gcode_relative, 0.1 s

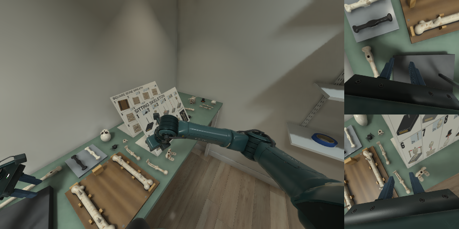R 492 -41 154, 45 20 -87, 41 -91 1, 41. L 458 446 84, 14 -28 -95, -97 -22 -8, 40. Base. Camera 116 -22 570, 81 -21 -55, -25 -97 0

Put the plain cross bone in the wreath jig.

T2 G91 G1 X6.8 Y13.1 Z-0.6 A-1.2 B0.2 C3.9 S39.8
